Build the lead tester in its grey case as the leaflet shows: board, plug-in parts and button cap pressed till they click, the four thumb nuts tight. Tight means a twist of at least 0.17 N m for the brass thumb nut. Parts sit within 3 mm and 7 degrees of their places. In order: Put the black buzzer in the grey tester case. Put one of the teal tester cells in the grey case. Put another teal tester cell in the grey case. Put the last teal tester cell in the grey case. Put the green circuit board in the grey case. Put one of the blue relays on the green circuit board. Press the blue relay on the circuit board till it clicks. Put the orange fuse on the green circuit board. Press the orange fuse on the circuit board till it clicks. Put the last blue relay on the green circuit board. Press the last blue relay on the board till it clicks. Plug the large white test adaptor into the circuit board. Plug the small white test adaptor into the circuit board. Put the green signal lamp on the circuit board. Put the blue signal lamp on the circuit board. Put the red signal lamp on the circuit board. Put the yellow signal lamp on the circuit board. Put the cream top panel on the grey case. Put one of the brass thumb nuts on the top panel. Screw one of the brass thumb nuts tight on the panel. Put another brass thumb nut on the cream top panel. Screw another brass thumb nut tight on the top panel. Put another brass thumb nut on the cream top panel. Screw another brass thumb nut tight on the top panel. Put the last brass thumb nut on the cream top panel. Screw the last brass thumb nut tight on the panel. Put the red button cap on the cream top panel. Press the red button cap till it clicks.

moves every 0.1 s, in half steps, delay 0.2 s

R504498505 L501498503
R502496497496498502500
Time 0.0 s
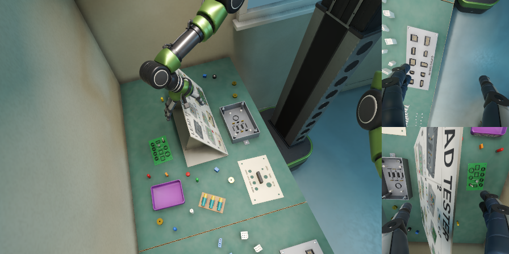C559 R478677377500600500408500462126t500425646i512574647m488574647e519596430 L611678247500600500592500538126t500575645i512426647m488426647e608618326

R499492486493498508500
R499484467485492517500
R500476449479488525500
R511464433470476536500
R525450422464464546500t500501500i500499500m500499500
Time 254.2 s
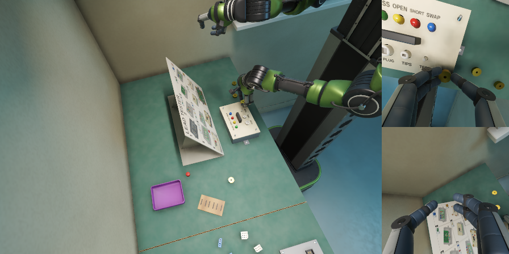C559 R505635443462575553589546500029t500477645i512523647m488522647e606621468 L544718415500600499476501597015t500518645i512486646m488486646e609629348

L500498500501644498500t500483493
L498498499501646498500
L498498499501648498500
L498498499501646498500
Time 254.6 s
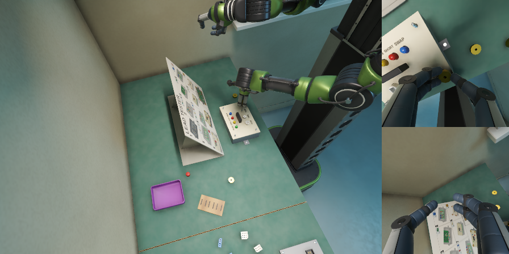C559 R505635443462575553589546500029t500477645i512523647m488522647e606621468 L544718415500600500553500585015t500517645i512486646m488486646e597626355

L498498499498646499500
L500498500498646499500
L500498500498648499500
L499498502498648499500
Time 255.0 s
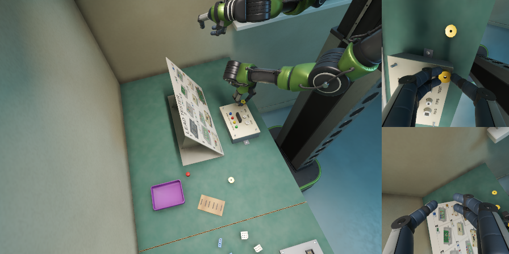C559 R505635443462575553589546500029t500477645i512523647m488522647e606621468 L544718414500600500599500515015t500518645i512486646m488486646e585620366

L499498502498648499500
L499498502497646501500
L499498502499646502500
L501498503499646502500
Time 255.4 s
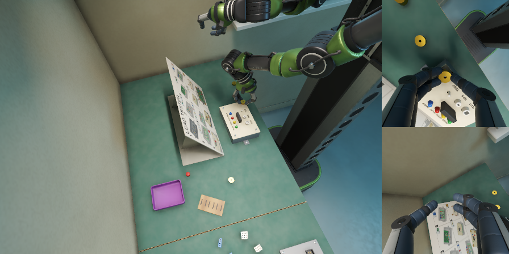C559 R505635443462575553589546500029t500477645i512523647m488522647e606621467 L544718414500600501575500434014t500518645i512486646m488486646e583615376

L501498503499648502500
L502498501499648502500
L502498501499648502500
L502498501499646502500
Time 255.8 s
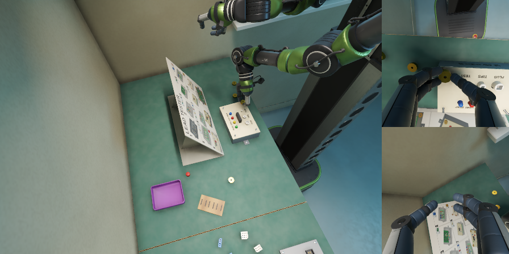C559 R505635443462575553589545500029t500477645i512523647m488522647e606621467 L544718414501600500499500400015t500518645i512486646m488486646e592620373

L502498501501648503500
L502498501501648503500
L503498499501648503500
L503498499501646503500
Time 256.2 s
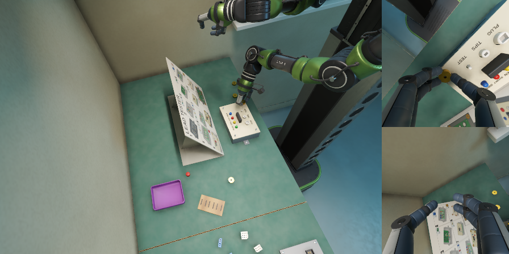C559 R505635443462575553589545500029t500477645i512523647m488522647e606621468 L544718415501600500423501436014t500518645i512486646m488486646e604626361

L503498499502630504500
L503498499502604504500t500485494i500510496m500509496
L503498499502548504500t500494498i500504499m500504499
L503498499501488503500t500501500i500499500m500499500
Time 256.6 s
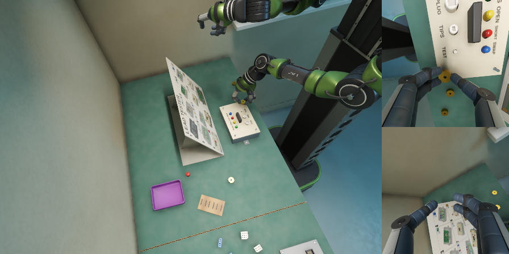C559 R505635443462575553589545500029t500477645i512523647m488522647e606621468 L544718415501600499401501512015t500518645i512486646m488486646e611629350

L503498499502428501500t500502500i500498500m500499500
L503500499500388500500t500503500i500497500m500497500
L500500500500364500500t500503500i500496500m500496500
L499498502499356502500
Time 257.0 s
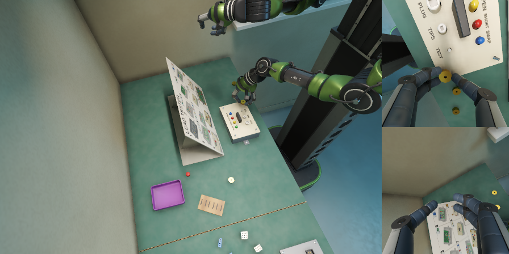C559 R505635443462575553589546500029t500477645i512523647m488522647e606621468 L544718415500600500400500502019t500521646i512484646m488485646e609629352

L499496502499354502500
L500496500497354501500t500499500i500498500m500497500
L500498500498354499500t500499500i500498500
L501498498498356499500t500500499i500498500
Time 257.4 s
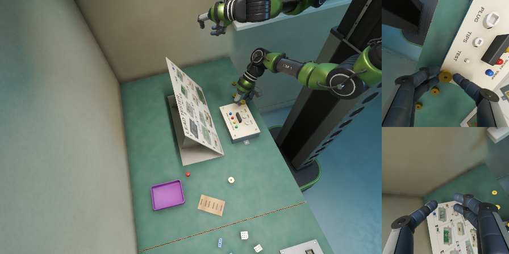C559 R505635443462575553589546500029t500477645i512523647m488522647e606621468 L544718415499600501432500427025t500523646i512481646m488481646e600625365

L501498498499356497500t500501500
L501496498499354497500m500499500
L501496498499354497500
L501498498499354497500
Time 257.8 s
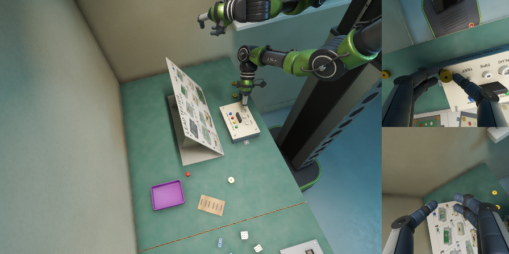C559 R505635443462575553589546500029t500477645i512523647m488522647e606621468 L544718415499600500511500401027t500523645i512479646m488479646e588618376

L502498497501354498500
L501498498503354499500
L504498498503354499500
L503498499503354499500
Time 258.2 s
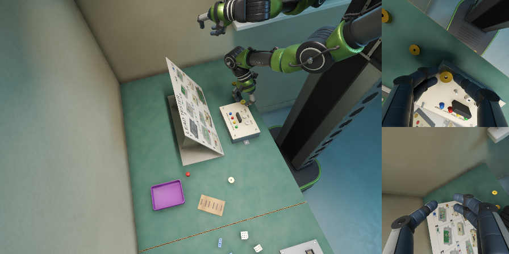C559 R505635443462575553589545500029t500477645i512523647m488522647e605621468 L543718415499600499583500444028t500524645i512479646m488478646e582616374

L503498499503354499500
L503500499503354499500
L502500501503354499500
L503500499504354500500
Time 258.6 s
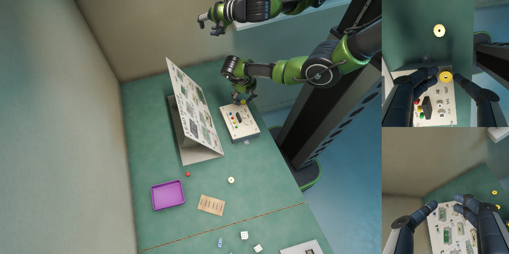C559 R505635443462575553589545500029t500477645i512523647m488522647e606621468 L544718414500600499596501527028t500524645i512479646m488478646e588622363

L503498499503354502500
L503498499502354504500
L502498501502360504500
L502498501502368504500
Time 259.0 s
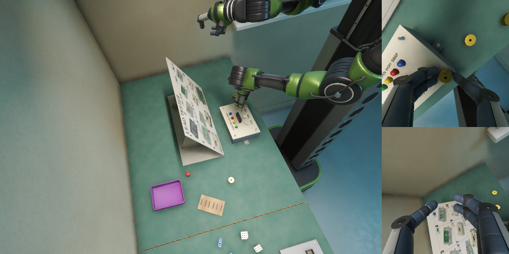C559 R505635443462575553589545500029t500477645i512523647m488522647e606621467 L544718414501600499542501591028t500524645i512479646m488478646e602628352

L500498500502380504500t500492500i500504500m500507500
L500496500502396504500t500490500m500510500
L499496502502422504500t500498500i500504500m500505500
L499498502502454504500t500501499i500504500m500505500
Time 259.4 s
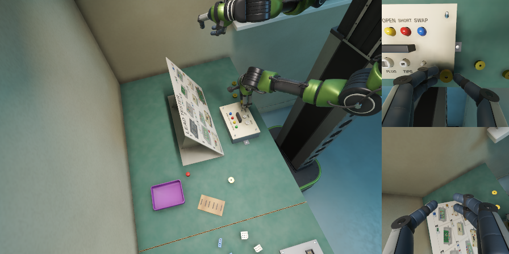C559 R505635443462575553589546500029t500477645i512523647m488522647e606621468 L544718414502600499467502594023t500521646i512480646m488481647e611629347

Li500504500m500501500
Li500504500
Lt500493498i500503499m500504498
Lt500488496i500506497m500508497
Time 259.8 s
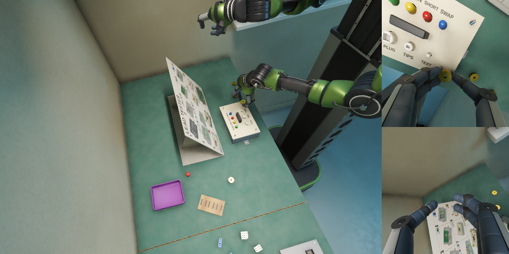C559 R505635443462575553589546500029t500477645i512523647m488522647e606621468 L544718415501600500443500582020t500521645i512484647m488485647e612630346

L500500500499512502500t500486495i500508496m500510496
L501500498500538500500i500509496m500510496
L502498497500568500500i500509497m500511496
L501498498500594500500t500486495i500510497m500511496
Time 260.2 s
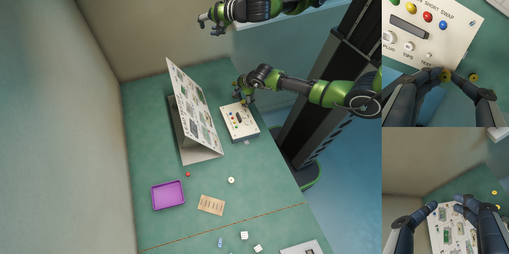C559 R505635443462575553589546500029t500477645i512523647m488522647e606621468 L544718415500600500445500584016t500518645i512485646m488486646e612630346

L501498498500612500500t500484494i500511496m500512495
L498498499502628501500
L498498499503638499500
L498498499503644499500
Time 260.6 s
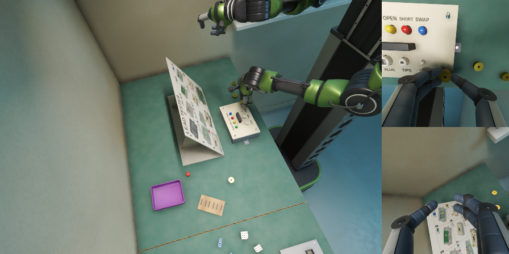C559 R505635443462575553589546500029t500477645i512523647m488522647e606621468 L544718415500600499497501600015t500518645i512485646m488487646e606629349

L498498499501646498500
L498498499499646497500
L497498501499646497500
L499498502499648497500
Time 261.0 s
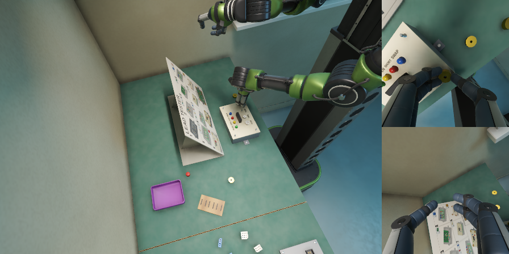C559 R505635443462575553589546500029t500477645i512523647m488522647e606621468 L544718414499600500573501569015t500518645i512486646m488487646e593625358

L499496502498648499500
L499496502498648499500
L499496502498646499500
L501498503498646499500
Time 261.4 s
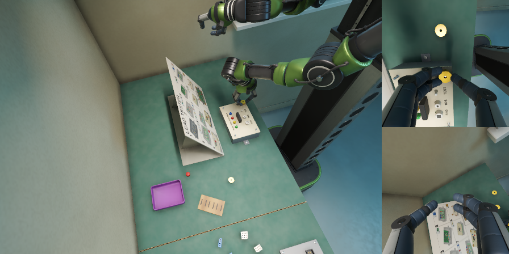C559 R505635443462575553589546500029t500477645i512523647m488522647e606621468 L544718414500600500599500489015t500518645i512486646m488487646e583618370

L501498503498646499500
L502498501500648500500
L502498501499648502500
L502498501499648502500
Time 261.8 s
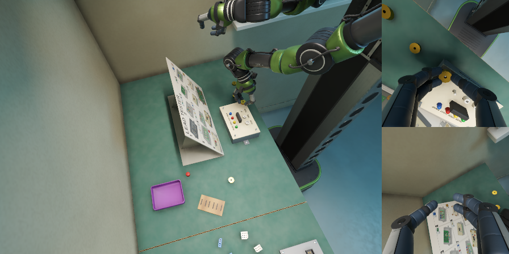C559 R505635443462575553589545500029t500477645i512523647m488522647e606621467 L544718414500600500556500417015t500518645i512486646m488487646e584616377

L502498501499646502500
L502498501499646502500
L503498499501646503500
L504498500501648503500
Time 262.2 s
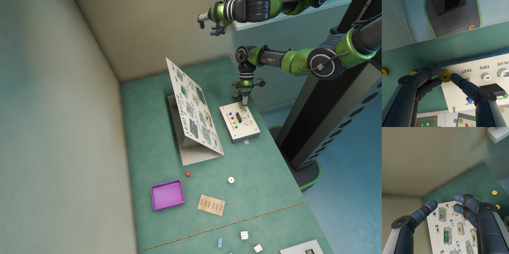C559 R505635443462575553589545500029t500477645i512523647m488522647e606621467 L544718415501600500474501404014t500518645i512486646m488487646e596622370

L503498499501648503500
L503498499501648503500
L503498499501644503500
L503498499502626504500
